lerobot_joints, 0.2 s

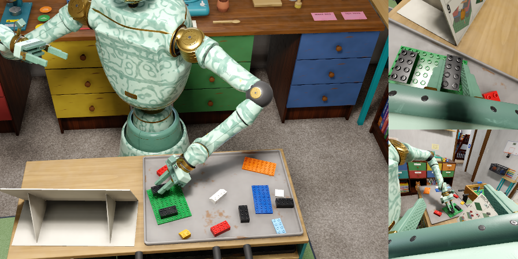R joints 56 42 -18 117 -78 80 -79, 416 -114 475, -7 99 -11, 91 11 39, 110. L joints 74 78 -111 112 24 -5 -138, 437 299 59, 55 -49 -68, -67 -74 -1, 30. Torso joints 282. Base. Camera 1378 903 1490, -63 -31 -71, -47 88 2
{"right_j1.pos": 56.2, "right_j2.pos": 42.0, "right_j3.pos": -18.0, "right_j4.pos": 116.8, "right_j5.pos": -78.1, "right_j6.pos": 79.7, "right_j7.pos": -79.4, "right_grip.pos": 100, "left_j1.pos": 73.9, "left_j2.pos": 77.8, "left_j3.pos": -111.5, "left_j4.pos": 112.3, "left_j5.pos": 24.4, "left_j6.pos": -5.0, "left_j7.pos": -137.6, "left_grip.pos": 28, "t1.pos": 281.8, "forward.pos": 0.0, "left.pos": 0.0, "turn_left.pos": 0.0}

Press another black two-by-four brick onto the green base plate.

{"right_j1.pos": 56.2, "right_j2.pos": 42.0, "right_j3.pos": -18.0, "right_j4.pos": 116.7, "right_j5.pos": -78.1, "right_j6.pos": 79.7, "right_j7.pos": -79.4, "right_grip.pos": 100, "left_j1.pos": 77.7, "left_j2.pos": 76.4, "left_j3.pos": -116.1, "left_j4.pos": 111.3, "left_j5.pos": 26.4, "left_j6.pos": -4.7, "left_j7.pos": -139.6, "left_grip.pos": 0, "t1.pos": 281.8, "forward.pos": 0.1, "left.pos": -0.1, "turn_left.pos": 0.0}
